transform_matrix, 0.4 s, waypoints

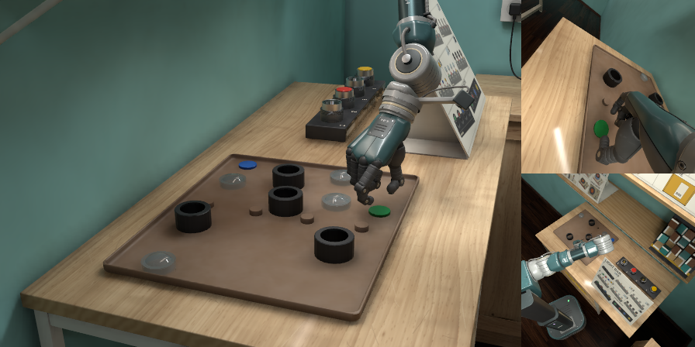R 293 -397 27, 0 -1 -100, 99 -12 1, 28, tips 16 17 107, 16 77 107, 6 43 74, -10 40 66, -21 39 59. Base. Camera 1167 64 494, -71 -58 -39, -62 78 -3
matrix: 0.119 0.993 0.005 0.293 0.993 -0.119 -0.007 -0.397 -0.007 0.006 -1.000 0.027; gripper: 0.028; thumb: 0.016 0.017 0.107; index: 0.016 0.077 0.107; middle: 0.006 0.043 0.074; ring: -0.010 0.040 0.066; little: -0.021 0.039 0.059
base: 0.000 0.000 0.000

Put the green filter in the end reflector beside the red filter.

matrix: 0.101 0.995 0.005 0.292 0.995 -0.101 -0.006 -0.399 -0.006 0.005 -1.000 -0.002; index: 0.016 0.076 0.107
